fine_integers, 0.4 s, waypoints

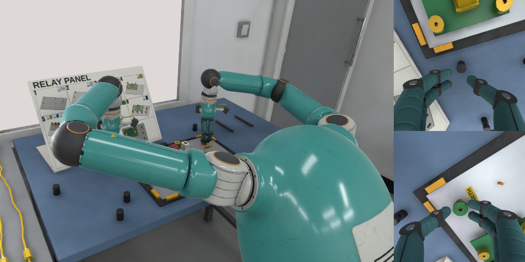R 504 -47 42, -1 1 -100, -88 47 1, 29, tips 0 -23 145, 12 23 146, -12 23 147. L 505 328 62, 1 -1 -100, -94 33 -1, 24, tips 0 22 146, 12 -20 146, -12 -20 147. Base. Camera -335 650 623, 70 -55 -46, -58 -81 8
50357,-4749,4179,16170,-26932,-150,2893,0,-2342,14503,1151,2256,14628,-1151,2264,14677,50537,32755,6168,-18143,25593,-152,2450,0,2152,14566,1152,-2005,14629,-1151,-2010,14696,0,0,0

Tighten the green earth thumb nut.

50406,-4519,3976,25796,-17982,-114,1975,0,-1942,14603,1151,1732,14643,-1151,1764,14677,50551,32767,6168,-18165,25569,-168,2439,0,2148,14571,1152,-2015,14623,-1152,-2000,14702,-16,-14,1
